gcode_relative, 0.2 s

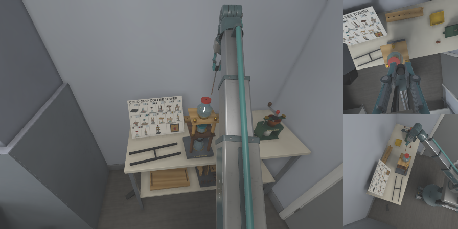R 753 -150 616, 21 -4 -98, -17 -99 0, 17. Camera 40 160 921, 76 -9 -64, -11 -99 0

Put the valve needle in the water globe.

G91 G1 X-17.9 Y21.7 Z-0.3 A0.0 B0.0 C0.0 S8.3
